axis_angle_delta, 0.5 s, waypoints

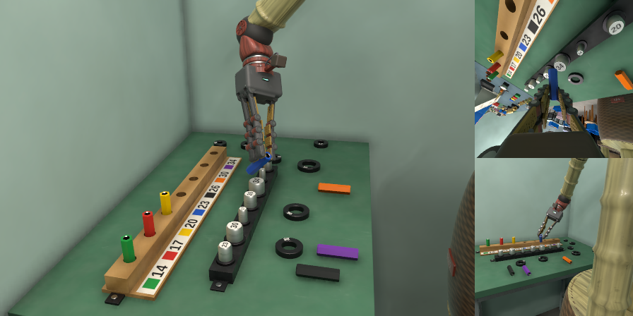R 583 -9 927, -20 63 -75, -71 -62 -33, 20. Camera 419 789 1268, 24 -88 -40, -97 -25 -3

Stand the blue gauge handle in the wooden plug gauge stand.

position: 10.7 2.2 2.5; rotation: 0.58 0.57 -0.58 35.6; gripper: 1.4
